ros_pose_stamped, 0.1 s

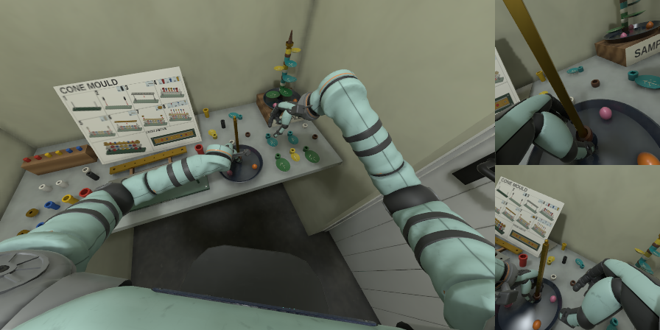R 501 -20 217, -18 38 -91, 91 42 0, 19, tips 13 18 105, 13 61 105, 5 37 62. L 522 103 30, 19 -37 -91, -88 -47 0, 15, tips 12 -20 105, 12 -58 105, 6 -38 53. Base. Camera 125 9 574, 55 8 -83, 12 -99 -1
right_pose: {position: {x: 0.5014, y: -0.0205, z: 0.2169}, orientation: {x: -0.527, y: -0.822, z: -0.114, w: 0.182}}
right_gripper: {position: 0.0188}
right_thumb: {thumb_x: 0.0127, thumb_y: 0.0176, thumb_z: 0.1046}
right_index: {index_x: 0.0130, index_y: 0.0611, index_z: 0.1054}
right_middle: {middle_x: 0.0055, middle_y: 0.0369, middle_z: 0.0618}
left_pose: {position: {x: 0.5218, y: 0.1030, z: 0.0298}, orientation: {x: 0.838, y: -0.502, z: 0.183, w: 0.112}}
left_gripper: {position: 0.0153}
left_thumb: {thumb_x: 0.0119, thumb_y: -0.0202, thumb_z: 0.1048}
left_index: {index_x: 0.0123, index_y: -0.0582, index_z: 0.1054}
left_middle: {middle_x: 0.0056, middle_y: -0.0379, middle_z: 0.0531}
base: {forward: 0.0000, left: 0.0000, turn_left: 0.000}

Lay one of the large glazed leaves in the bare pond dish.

right_pose: {position: {x: 0.5013, y: -0.0206, z: 0.2170}, orientation: {x: -0.527, y: -0.822, z: -0.114, w: 0.182}}
right_gripper: {position: 0.0189}
right_thumb: {thumb_x: 0.0128, thumb_y: 0.0171, thumb_z: 0.1045}
right_index: {index_x: 0.0130, index_y: 0.0610, index_z: 0.1054}
right_middle: {middle_x: 0.0055, middle_y: 0.0369, middle_z: 0.0619}
left_pose: {position: {x: 0.5217, y: 0.1029, z: 0.0300}, orientation: {x: 0.838, y: -0.502, z: 0.183, w: 0.112}}
left_gripper: {position: 0.0207}
left_thumb: {thumb_x: 0.0120, thumb_y: -0.0163, thumb_z: 0.1048}
left_index: {index_x: 0.0123, index_y: -0.0622, index_z: 0.1054}
left_middle: {middle_x: 0.0056, middle_y: -0.0364, middle_z: 0.0581}
base: {forward: 0.0000, left: 0.0001, turn_left: 0.000}
